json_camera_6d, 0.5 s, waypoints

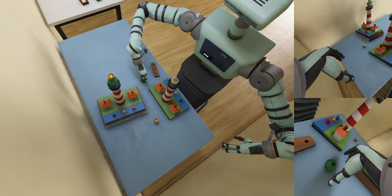R -28 -142 897, -4 39 92, 43 84 -34, 60, tips 13 -10 103, 13 89 104, 5 36 66. L 371 193 588, -21 -2 98, 92 -35 20, 59, tips 12 -4 104, 18 -76 105, 4 -75 105. Base. Camera 819, 5 -39 -92
{"right": {"position": [-0.028, -0.142, 0.897], "rotation": [0.900, -0.384, 0.206, 0.433, 0.836, -0.336], "gripper": 0.060, "thumb": [0.013, -0.010, 0.103], "index": [0.013, 0.089, 0.104], "middle": [0.005, 0.036, 0.066]}, "left": {"position": [0.371, 0.193, 0.588], "rotation": [-0.337, -0.937, -0.091, 0.917, -0.349, 0.195], "gripper": 0.059, "thumb": [0.012, -0.004, 0.104], "index": [0.018, -0.076, 0.105], "middle": [0.004, -0.075, 0.105]}, "base": [0.000, 0.000, 0.000]}

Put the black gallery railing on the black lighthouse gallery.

{"right": {"position": [-0.026, -0.135, 0.915], "rotation": [0.896, -0.389, 0.215, 0.442, 0.834, -0.332], "gripper": 0.041, "thumb": [0.013, 0.003, 0.098], "index": [0.013, 0.075, 0.098], "middle": [0.005, 0.036, 0.062]}, "left": {"position": [0.371, 0.193, 0.588], "rotation": [-0.329, -0.939, -0.099, 0.919, -0.343, 0.195], "gripper": 0.059, "thumb": [0.012, -0.003, 0.104], "index": [0.018, -0.075, 0.105], "middle": [0.004, -0.075, 0.105]}, "base": [0.000, 0.000, 0.001]}
